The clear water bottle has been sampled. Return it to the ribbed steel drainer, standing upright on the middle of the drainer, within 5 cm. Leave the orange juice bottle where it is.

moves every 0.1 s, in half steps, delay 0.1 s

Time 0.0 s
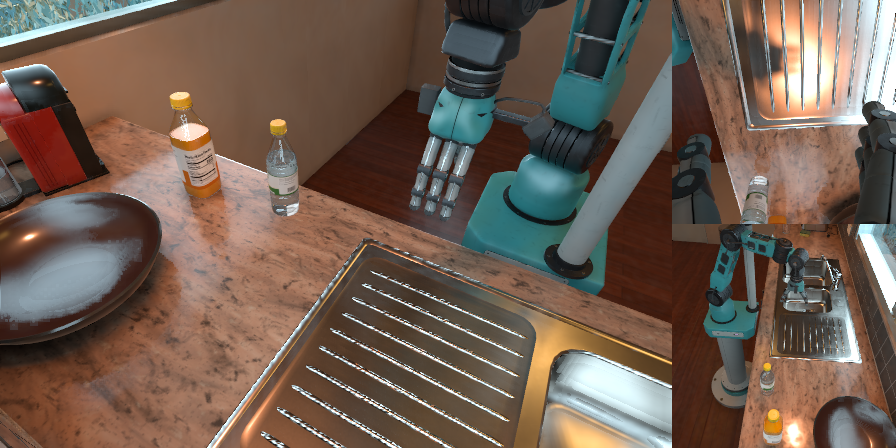C542 R539573354499600499449499414106t500436622i519562623m500562623r481562623

hold
R497504505500500502500t500503500i500496500m500496500r500496500
R490508514501498504500t500505500i500495500m500495500r500495500
R481516530504496510500
R471524546507494517500t500504500i500496500m500496500r500496500
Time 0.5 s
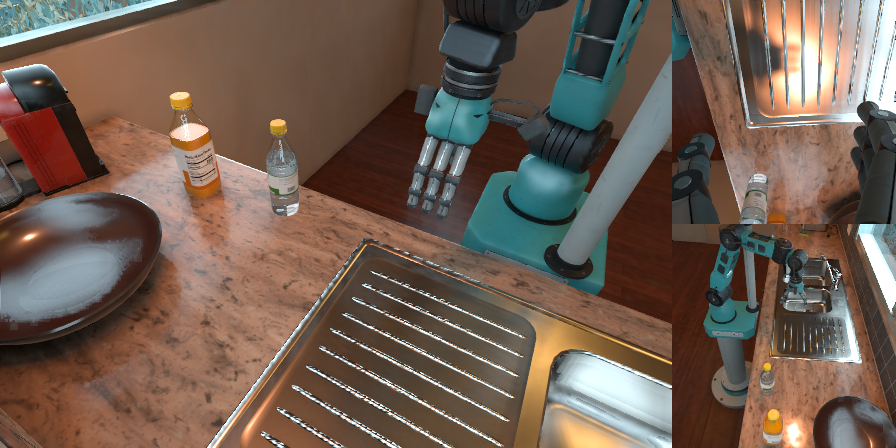C542 R537574356497600500450498413103t500440622i519558624m500558624r481558624

R465530555508492525500t500503500i500496500m500496500r500496500
R460534562509490531500t500503500
R460534564512488534500t500503501i500499500m500499500r500499500
R464530559514488534500t500513502i500494501m500494501r500494501
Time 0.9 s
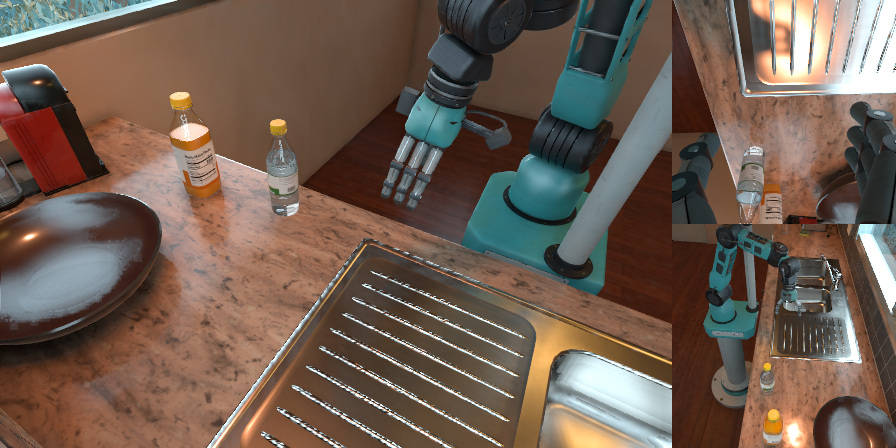C542 R529581368479598505456495410095t500444622i519554624m500554624r481554624

R467530553512488534500t500501499i500500499m500500499r500500499
R468530550512488534500t500506500i500497500m500497500r500497500
R470528550512488532500t500496498i500503499m500503499r500503499
R468528550512488532500
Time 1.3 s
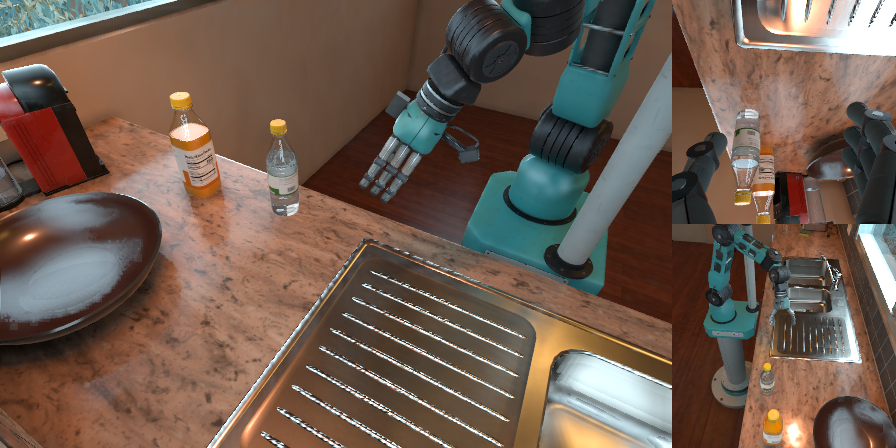C542 R522587379455589511465494406087t500449623i519551624m500551624r481551624

R469528552510488535500t500496499
R468530550510488535500i500501500m500501500r500501500
R467532553512488534500
R465532555512488534500
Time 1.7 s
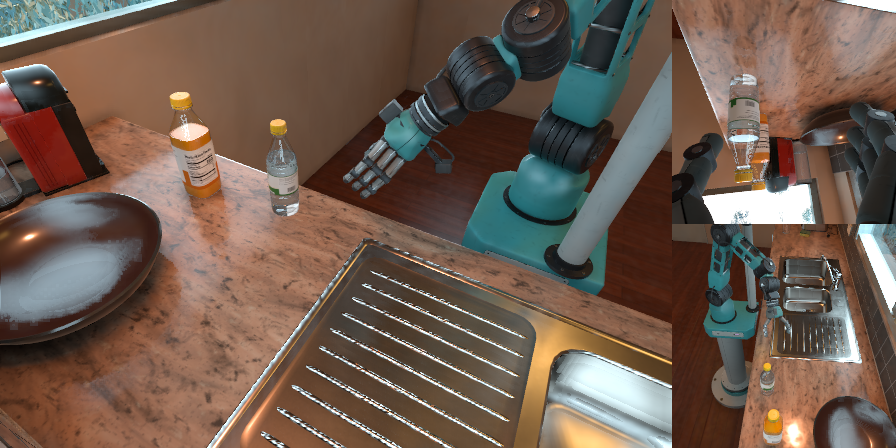C542 R514593390434574513475494403093t500446622i519554623m500554623r481554623

R464534559512488534500
R462536561512488532500
R462538563509490531500
R463538567509490529500
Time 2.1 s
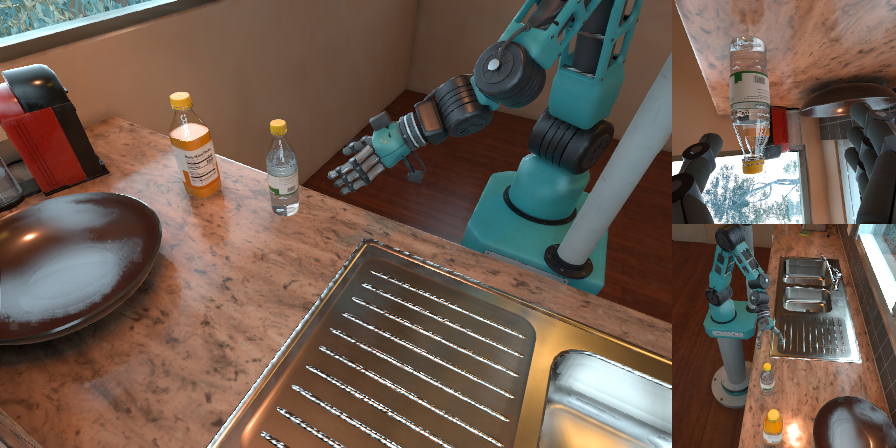C542 R506600403417555512484498401093t500445622i519554623m500554623r481554623

R470534560505492519500
R476528549502496510500
R484522537
R488514524500500502500
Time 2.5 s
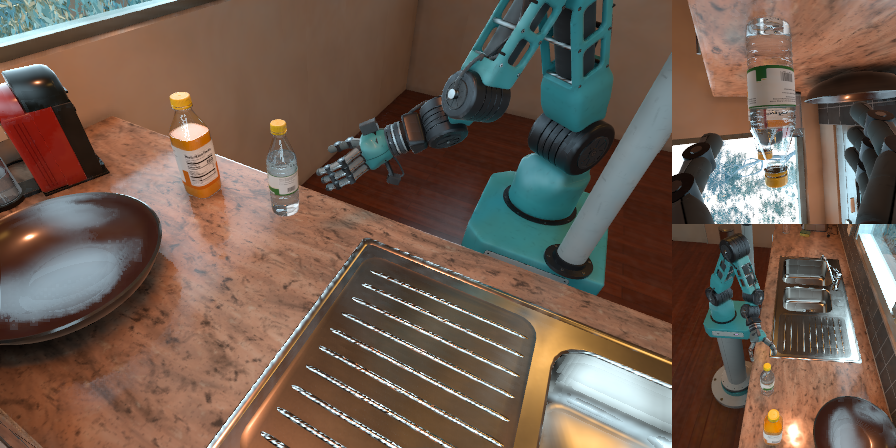C542 R500607415411544510488500401093t500445622i519554623m500554623r481554623

R494508513
hold
hold
R498500500t500501500
R490504502t500505500i500496500m500496500r500496500
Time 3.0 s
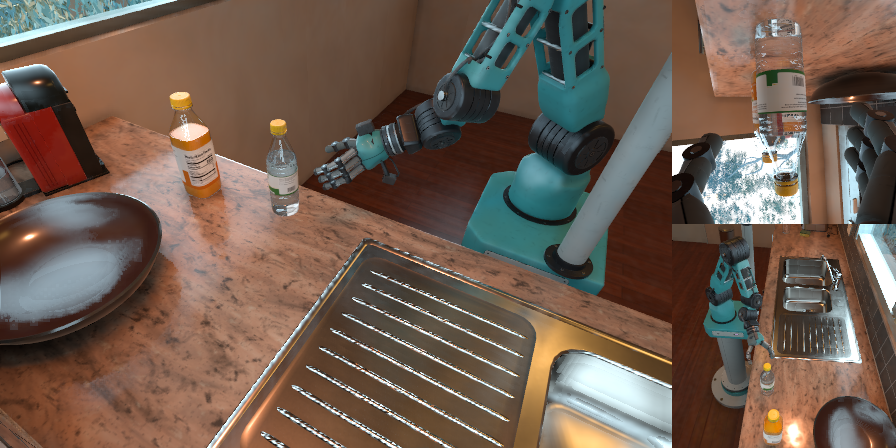C542 R499609418411544510488500401093t500445622i519554623m500554623r481554623

R480512503t500505500i500493500m500493500r500493500
R462524505i500490500m500490500r500490500
R446532507i500495500m500495500r500495500
R437532509t500502500i500495500m500495500r500495500
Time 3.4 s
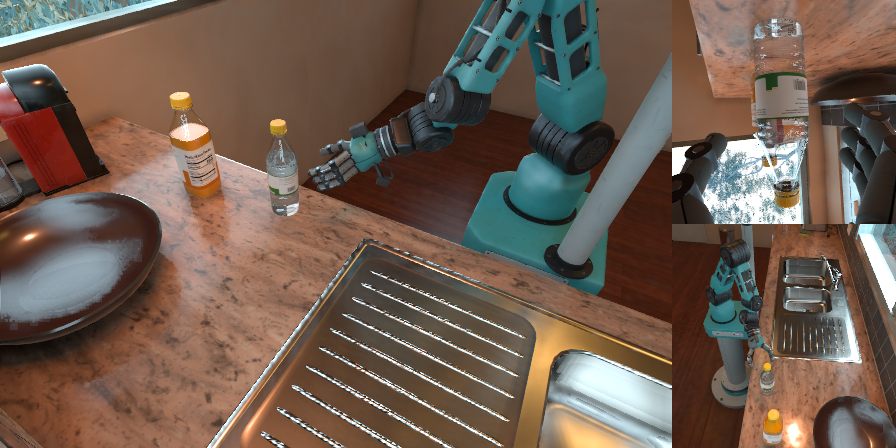C542 R495611418411544510488500401083t500449622i519548623m500548623r481548623

R437526509t500502500
R444516506t500503500i500498500m500498500r500498500
R454510504t500504500
R468506504t500502500i500498500m500498500r500498500
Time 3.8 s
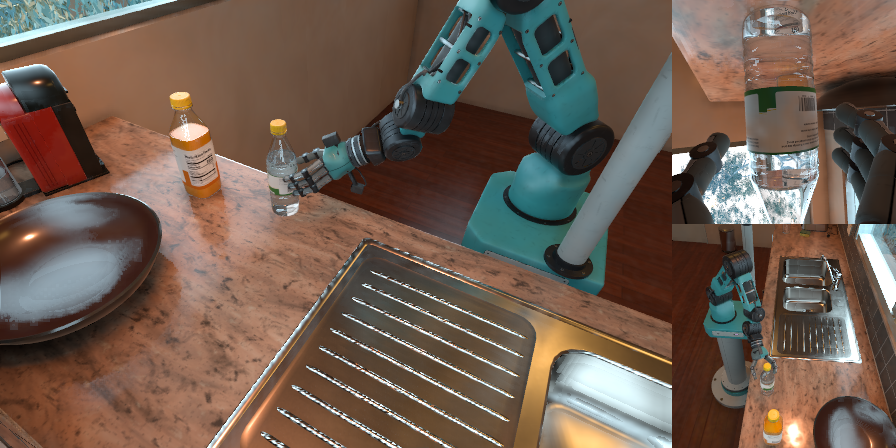C542 R482616420411544511488500401077t500451622i519543623m500543623r481543623

R482504503t500509500i500495500m500495500r500495500
R492502501t500502500i500499500m500499500r500499500
R496500501i500501500m500501500r500501500
hold
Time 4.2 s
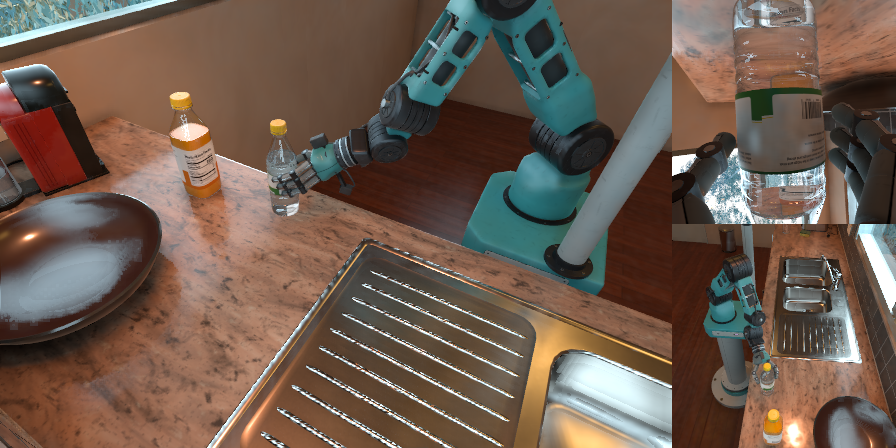C542 R477617420411544510488500401069t500456622i519541623m500541623r481541623

hold
Rt500501500i500498500m500498500r500498500
Rt500505500i500495500m500495500r500495500
hold
Rt500505500i500495500m500495500r500495500
Ri500495500m500495500r500495500
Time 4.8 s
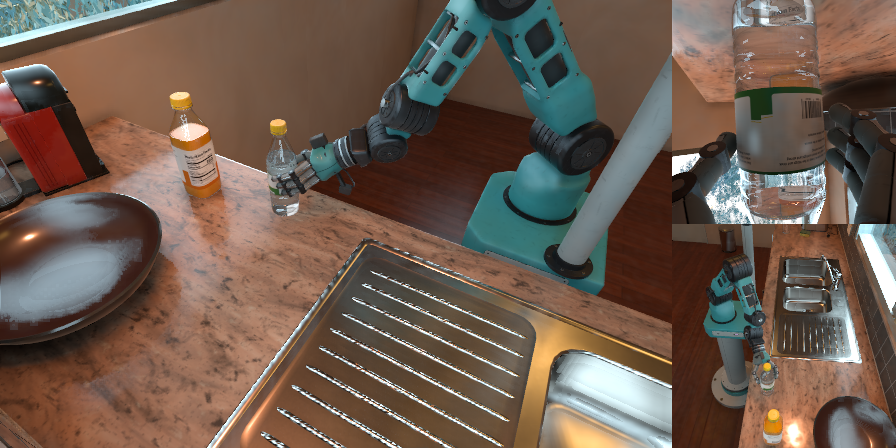C542 R477617420411544510488500401065t500459622i519538623m500538623r481538623

Ri500495500m500495500r500495500
Rt500498500i500495500m500495500r500495500
Rt500497500i500495500m500495500r500495500
Ri500495500m500501500r500501500
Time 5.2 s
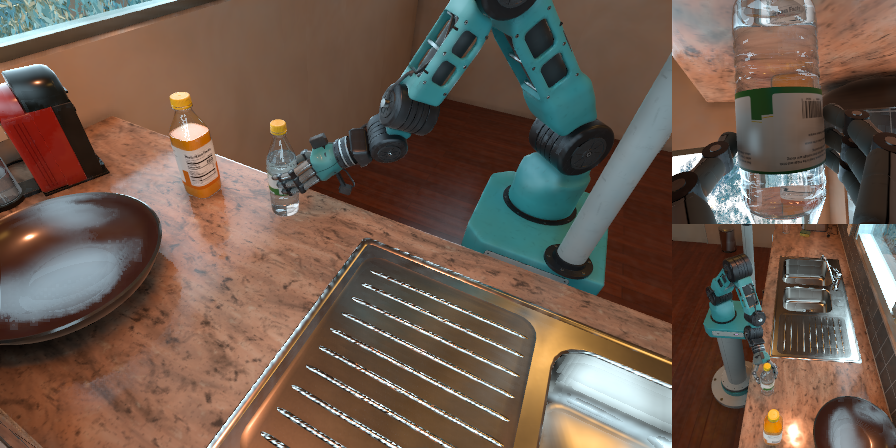C542 R477617420411544510488500401060t500459622i519534623m500534623r481534623

Ri500495500m500501500r500501500
Rt500505500i500499500m500498500r500498500
Rt500512499i500496499m500494499r500494499
Rt500518498i500493499m500491499r500491499
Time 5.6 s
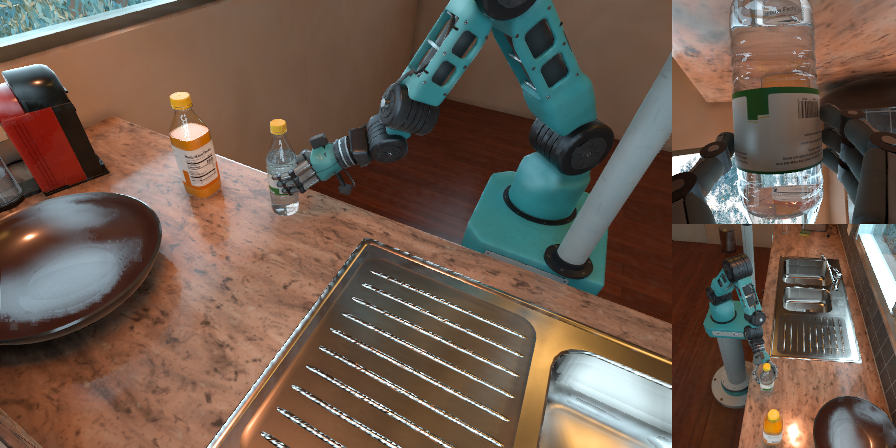C542 R477617420411544510488500401060t500458622i519532623m500533623r481533623

Rt500518498i500491499m500491499r500491499
Rt500518498i500490499m500490499r500490499
Rt500518498i500489498m500490499r500490499
hold
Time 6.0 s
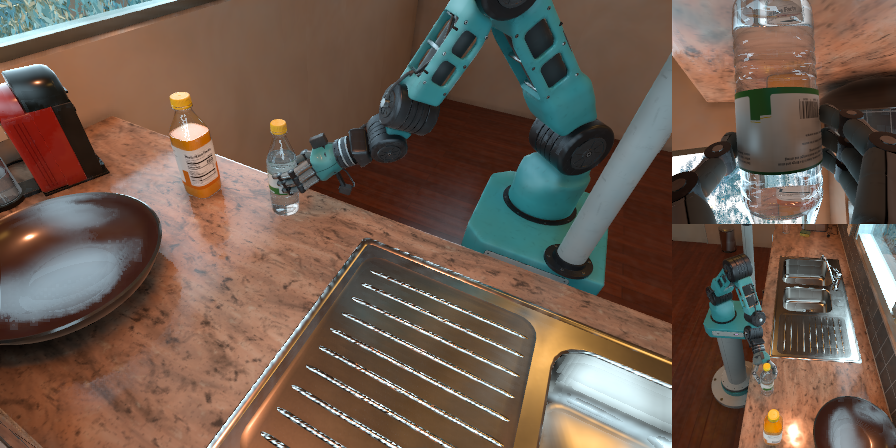C542 R477617421411544510488500401054t500462622i519530623m500531623r481531623

hold
R500490500
R500480500
R500466500
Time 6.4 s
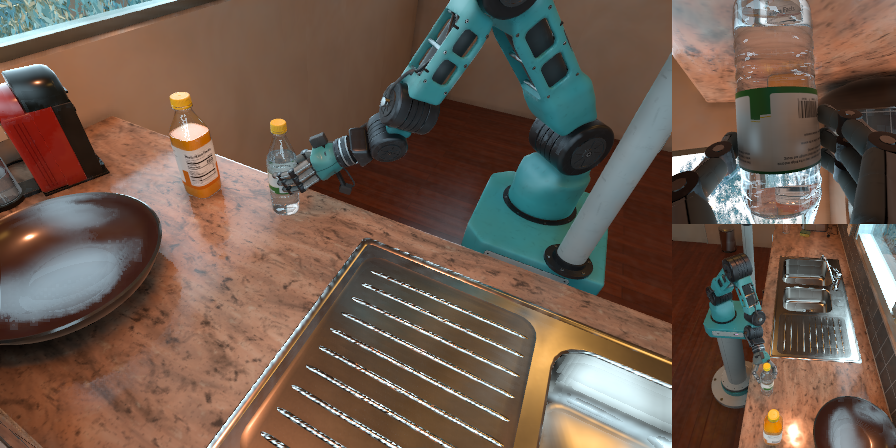C542 R477616420411544510488500401052t500462622i519529623m500530623r481530623

R500460500
R500462500
R500476500
R500488500
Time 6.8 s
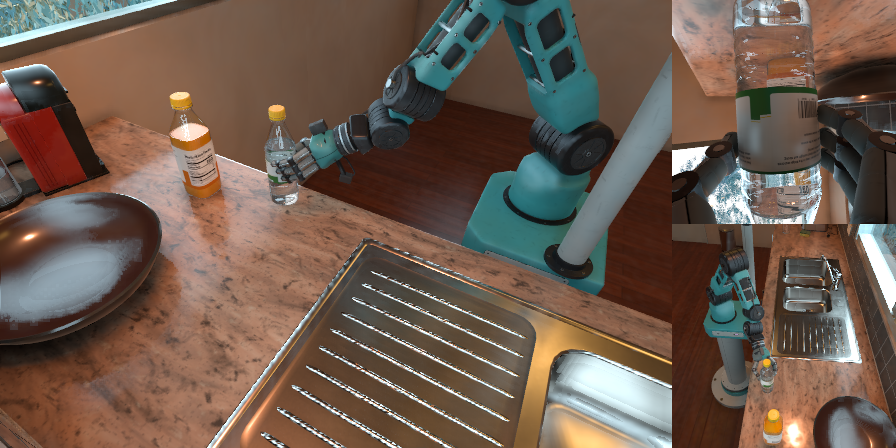C542 R477609421411544510488500401052t500462622i519529623m500530623r481530623

hold
hold
hold
R506494489500498500500
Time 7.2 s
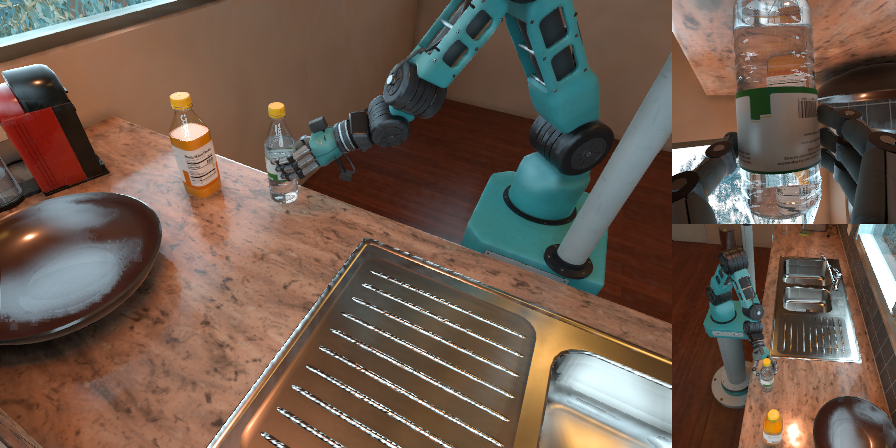C542 R477609421411544510488500401052t500462622i519529623m500530623r481530623

R514488473500494500500
R524480453500488500500
R534474437500482500500
R543470419500474500500
